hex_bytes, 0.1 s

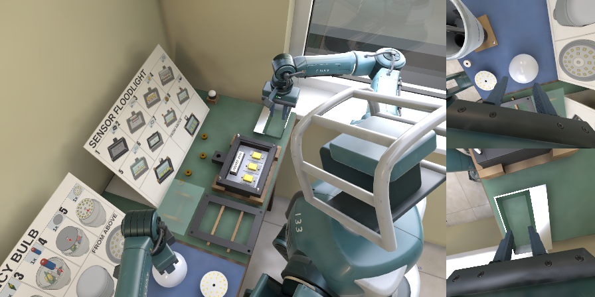R 141 890 757, 0 100 -1, -93 0 36, 30. L -189 820 249, 0 100 0, -62 0 78, 50. Base. Camera 1721, -4 82 57, 100 5 0

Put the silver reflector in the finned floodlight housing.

800800800800800800BA08008008008008008008B1800800800
